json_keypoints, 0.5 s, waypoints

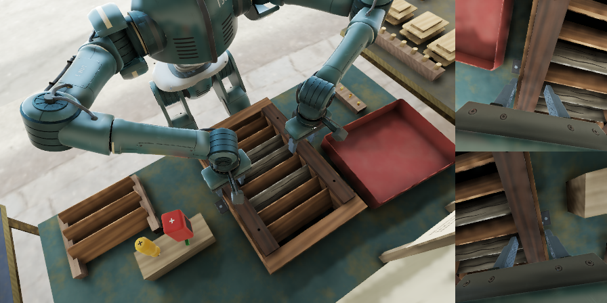R 455 -140 82, 0 0 -100, 0 -100 0, 56. L 453 101 82, 0 0 -100, 0 -100 0, 56. Base. Camera 708 -236 743, -46 19 -87, 51 86 -8
{"right": {"points": [455.0, -140.5, 202.3, 454.4, -102.5, 82.4, 454.6, -178.4, 82.3]}, "left": {"points": [453.2, 100.4, 202.4, 453.4, 63.0, 82.3, 453.5, 138.7, 82.5]}, "base": [0.0, 0.0, 0.000]}

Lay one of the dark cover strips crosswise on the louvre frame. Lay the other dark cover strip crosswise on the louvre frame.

{"right": {"points": [454.8, -140.6, 202.3, 454.6, -121.6, 82.3, 454.3, -159.2, 82.2]}, "left": {"points": [453.9, 99.9, 200.9, 453.9, 82.0, 80.9, 453.8, 118.5, 81.0]}, "base": [0.0, -0.1, 0.000]}
